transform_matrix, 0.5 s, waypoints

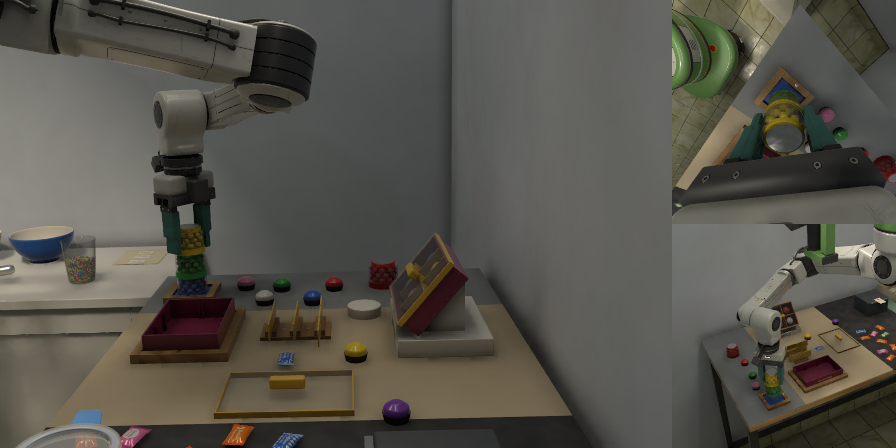R 497 338 96, 0 0 -100, 64 77 0, 53. Base. Camera 763 -892 403, -1 97 -22, 100 0 -3
matrix: -0.768 0.640 0.000 0.497 0.640 0.768 0.001 0.338 0.000 0.001 -1.000 0.096; gripper: 0.053
base: 0.000 0.000 0.000

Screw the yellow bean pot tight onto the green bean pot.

matrix: 0.225 0.974 0.001 0.498 0.974 -0.225 0.002 0.338 0.002 0.000 -1.000 0.095; gripper: 0.043
